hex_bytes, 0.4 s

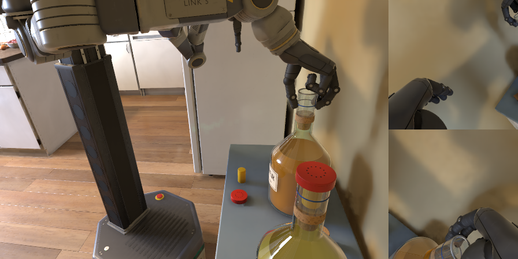R 218 237 514, 1 100 0, 100 -1 -10, 29, tips 14 23 124, 24 66 125, 5 67 124, -10 43 56, -22 42 51. L 184 193 923, 27 94 -20, -77 34 55, 96, tips 15 12 123, 21 -106 124, 4 -106 125, -13 -107 122, -28 -104 102. Base. Camera 1233, -4 48 88, 100 9 0

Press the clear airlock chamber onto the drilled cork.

800812738800800800DA18008008008008008008008008008008008008008008007FE7F280C800800800000800800800800800800800800800800800800800800800800800800
